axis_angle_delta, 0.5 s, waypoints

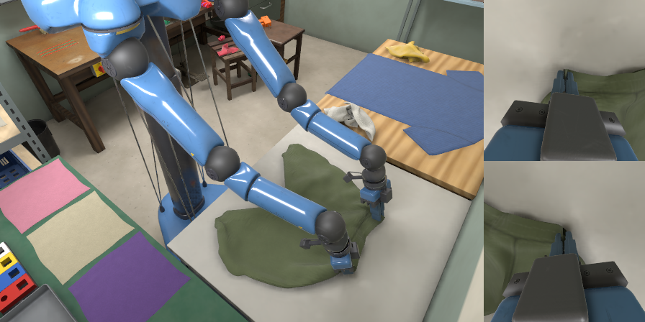R 745 -132 175, 32 19 -93, 52 -86 0, 7. L 750 99 169, 37 -8 -93, -22 -98 0, 6. Base. Camera 769 -619 1047, -44 54 -72, 80 60 -3

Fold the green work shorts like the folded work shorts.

right position: 0.0 0.0 0.0; rotation: -0.35 -0.93 -0.14 0.1; gripper: 0.6
left position: 0.0 0.0 -0.1; gripper: 0.0
base: 0.0 0.0 0.0
